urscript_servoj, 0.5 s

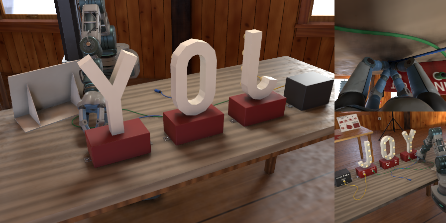R joints 110 -13 36 108 -2 -8 -47, -53 -720 26, -5 -71 -71, 66 -55 50, 4, tips 0 -17 155, 14 0 155, 0 7 159, -10 0 160. Torso joints 536. Base. Camera 58 -1667 599, 14 87 -47, 98 -17 -3
servoj([1.9186, -0.2313, 0.6240, 1.8773, -0.0291, -0.1452, -0.8139])
rq_move(248)
set_thumb([0.000, -0.017, 0.155])
set_index([0.014, 0.000, 0.155])
set_middle([0.000, 0.007, 0.159])
set_ring([-0.010, 0.000, 0.160])
set_torso([0.536])
set_base([0.000, 0.000, 0.0000])

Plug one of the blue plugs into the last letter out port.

servoj([1.9190, -0.2303, 0.5860, 1.8910, -0.0300, -0.1214, -0.8145])
rq_move(255)
set_thumb([0.000, -0.007, 0.150])
set_index([-0.002, 0.000, 0.145])
set_middle([0.000, -0.021, 0.141])
set_ring([0.018, 0.000, 0.142])
set_base([0.000, 0.000, -0.0005])
